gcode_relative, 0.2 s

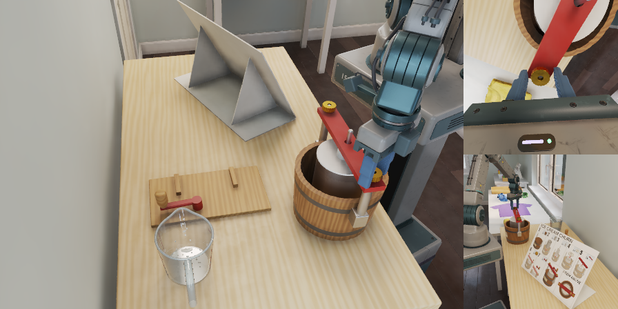R 458 316 225, 0 0 -100, -98 -21 0, 42. Base. Camera 927 646 724, -36 -66 -66, -88 48 0

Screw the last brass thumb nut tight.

G91 G1 X-0.1 Y0.0 Z-0.5 A-0.1 B-0.1 C24.4 S42.2
